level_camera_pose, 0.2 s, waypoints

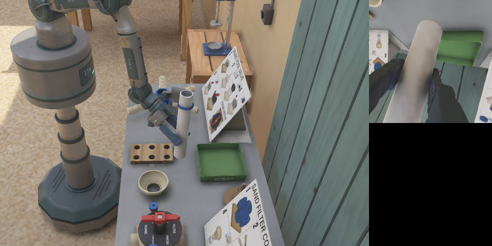R 36 1023 1112, 74 52 -42, 44 8 89, 49. Base. Camera 1192, 2 65 76, 100 -3 0
R509756528574552458544508589049 B500500500

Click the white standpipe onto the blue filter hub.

R505753542580553472529507595039
